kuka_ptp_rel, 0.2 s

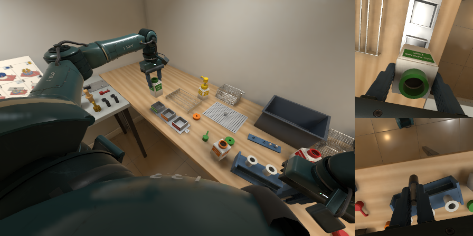R joints 104 48 -102 137 -85 82 -85, 298 -151 190, 0 0 -100, 13 99 0, 9. L joints 93 62 -91 70 -89 92 -93, 515 470 201, 1 0 -100, -98 20 -1, 56. Torso joints 472. Base. Camera 96 44 540, 57 38 -73, 55 -83 0

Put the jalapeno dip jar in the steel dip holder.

R: PTP_REL {A1 -0.02, A2 0.24, A3 -0.03, A4 0.06, A5 -0.05, A6 -0.03, A7 -0.17}
R: GRIP(7.7)
L: PTP_REL {A1 0.06, A2 -0.02, A3 0.00, A4 0.16, A5 -0.05, A6 0.07, A7 0.18}
L: GRIP(53.3)
